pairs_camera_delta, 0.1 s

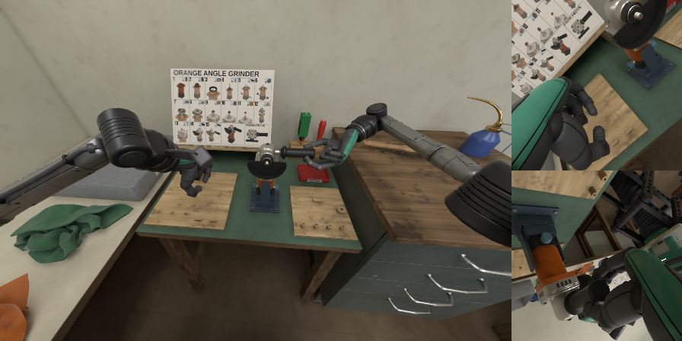R 157 -52 519, -100 -2 10, -4 98 -17, 21, tips 15 29 124, 23 65 125, 6 65 124, -10 43 56, -22 42 51. L -136 42 436, 0 76 65, -27 62 -74, 7, tips 18 -31 106, 18 -63 108, 6 -44 74, -10 -40 66, -21 -39 59. Base. Head 0 31. Camera 516, 0 -77 -64

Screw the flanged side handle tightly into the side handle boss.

R: position x=-2 y=+0 z=+0 rotation rx=+0.0 ry=+0.0 rz=+0.2 grip=+1 thumb thumb_x=+0 thumb_y=-1 thumb_z=+0 index index_x=+0 index_y=+1 index_z=+0 middle middle_x=+0 middle_y=+1 middle_z=+0 ring ring_x=+0 ring_y=+0 ring_z=+0 little little_x=+0 little_y=+0 little_z=+0 | L: position x=+0 y=+0 z=+0 grip=+1 thumb thumb_x=+0 thumb_y=+0 thumb_z=+0 index index_x=+0 index_y=+1 index_z=+0 middle middle_x=+0 middle_y=+0 middle_z=+0 ring ring_x=+0 ring_y=+0 ring_z=+0 little little_x=+0 little_y=+0 little_z=-1 | base forward=+0 left=+0 turn_left=+0.0
